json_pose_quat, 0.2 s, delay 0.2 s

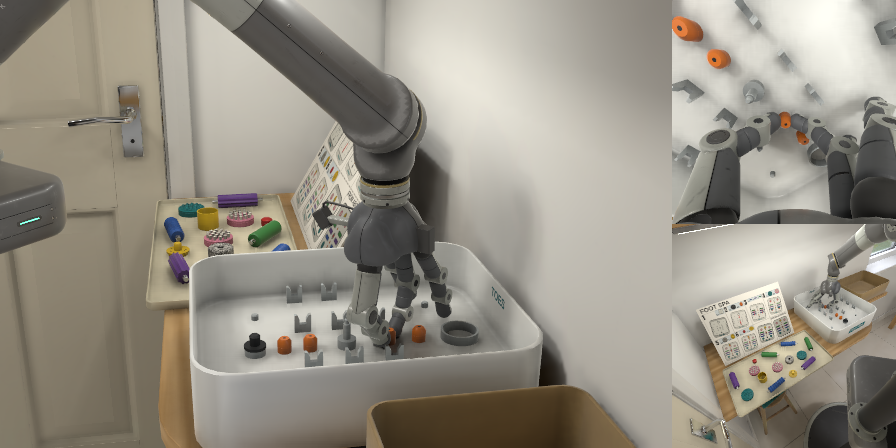R 633 276 57, 1 5 -100, 0 100 5, 10, tips 0 -16 173, 30 106 171, 0 17 177, -30 95 176. Base. Camera 1130 -534 539, -55 77 -34, 81 58 0
{"arm": {"position": [0.633, 0.276, 0.057], "rotation": [0.005, -0.002, 1.000, 0.027], "gripper": 0.010, "thumb": [0.000, -0.016, 0.173], "index": [0.030, 0.106, 0.171], "middle": [0.000, 0.017, 0.177], "ring": [-0.030, 0.095, 0.176]}, "base": [0.000, 0.000, 0.000]}

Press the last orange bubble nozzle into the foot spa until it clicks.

{"arm": {"position": [0.631, 0.277, 0.058], "rotation": [0.000, -0.002, 1.000, 0.026], "gripper": 0.015, "thumb": [0.000, -0.019, 0.173], "middle": [0.000, 0.020, 0.177]}}
